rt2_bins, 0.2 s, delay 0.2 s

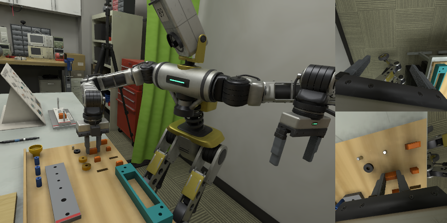R 385 -168 33, 0 0 -100, -97 25 0, 29. L 169 450 206, 0 0 -100, 86 -51 0, 110. Base. Camera 743 481 441, -74 -60 -30, -65 75 11

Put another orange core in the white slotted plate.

0 126 112 154 128 128 128 214 128 128 128 128 128 128 0 128 128 128
